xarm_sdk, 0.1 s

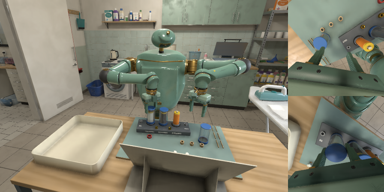R 360 -21 1004, 3 -1 -100, -69 73 -2, 57. L 400 259 1047, 0 0 -100, -65 -76 0, 70. Base. Camera 1211 116 1479, -90 -19 -40, -21 98 0
right.set_servo_cartesian([360.1, -21.0, 1003.8, -178.7, 0.8, -136.6])
right.set_gripper_position(443)
left.set_servo_cartesian([400.1, 259.0, 1047.0, -179.8, 0.1, -40.8])
left.set_gripper_position(542)
base.move(0.0, 0.0, 0.0)

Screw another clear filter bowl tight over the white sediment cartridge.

right.set_servo_cartesian([359.6, -21.2, 1002.5, -179.2, 1.3, -166.1])
right.set_gripper_position(421)
left.set_servo_cartesian([400.3, 259.0, 1047.2, -179.8, 0.1, -40.8])
base.move(-0.1, 0.0, 0.0)
